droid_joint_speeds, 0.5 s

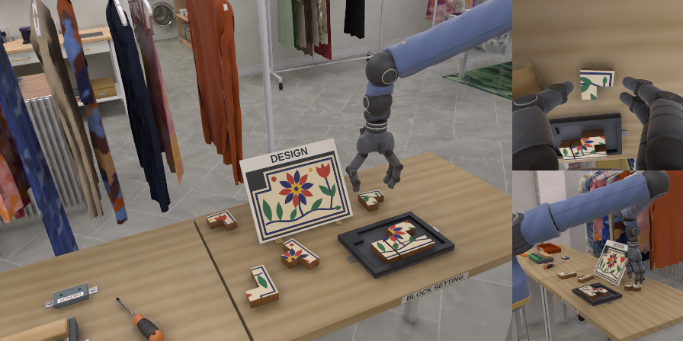R joints 115 45 -128 107 -67 11 -90, 738 -328 71, -1 1 -100, -52 -86 0, 83, tips 0 -53 177, 15 52 178, -15 52 178. Torso joints 670. Base. Camera 102 671 764, 67 -57 -48, -67 -73 -8

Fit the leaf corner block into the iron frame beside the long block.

[-0.05, 0.01, 0.06, -0.03, -0.06, -0.02, -0.07, 0.45, 0.000, 0.000, 0.000, 0.000, 0.000, 0.000, 0.000, 0.000, 0.000, 0.001, 0.000, 0.000, 0.000]
